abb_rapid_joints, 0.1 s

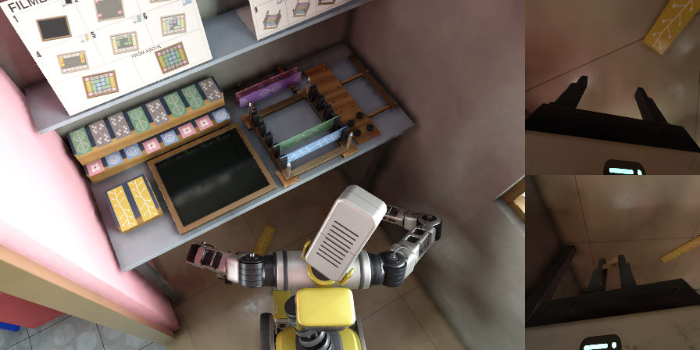R joints 56 47 -98 93 -121 52 18, 410 -214 288, 12 10 -99, -62 78 0, 21. L joints 33 48 -119 73 28 -20 74, 177 348 97, 0 0 -100, -14 -99 0, 85. Torso joints 13. Base. Camera -266 178 2049, 46 1 -89, -1 -100 -1
T_ROB_R: MoveAbsJ [56.4,47.0,-97.9,93.1,-120.8,51.7,18.3], vmax, fine, tool0;
T_ROB_R: g_MoveTo 21.3;
T_ROB_L: MoveAbsJ [32.6,47.7,-119.3,73.1,28.4,-20.2,74.4], vmax, fine, tool0;
T_ROB_L: g_MoveTo 85.0;
Set_torso [13.2];
Set_base [0.0,0.0,0.0];

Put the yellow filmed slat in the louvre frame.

T_ROB_R: MoveAbsJ [56.4,47.1,-97.9,93.2,-120.9,51.6,18.3], vmax, fine, tool0;
T_ROB_R: g_MoveTo 0.0;
Set_base [0.0,0.0,-6.8];
